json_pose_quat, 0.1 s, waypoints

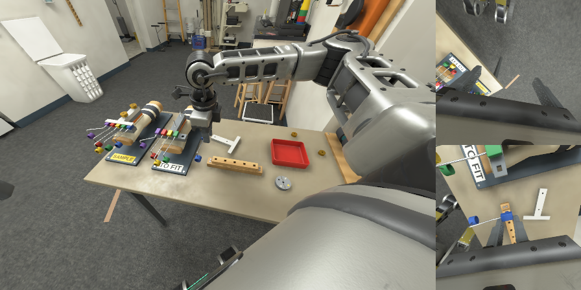R 423 -188 950, 4 -5 -100, 73 -68 7, 22. L 334 227 1095, 0 0 -100, 0 100 0, 110. Base. Head -31 47. Camera 108 -41 1279, 58 -35 -73, -51 -86 0
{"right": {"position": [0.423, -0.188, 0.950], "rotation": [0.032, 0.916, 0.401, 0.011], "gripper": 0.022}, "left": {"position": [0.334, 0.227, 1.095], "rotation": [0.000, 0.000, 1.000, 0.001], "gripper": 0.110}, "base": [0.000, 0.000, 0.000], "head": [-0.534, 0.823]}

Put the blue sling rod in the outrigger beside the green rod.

{"right": {"position": [0.480, -0.131, 0.958], "rotation": [0.042, 0.915, 0.400, 0.020], "gripper": 0.010}, "left": {"position": [0.333, 0.227, 1.095], "rotation": [0.000, 0.000, 1.000, 0.000]}, "head": [-0.526, 0.824]}
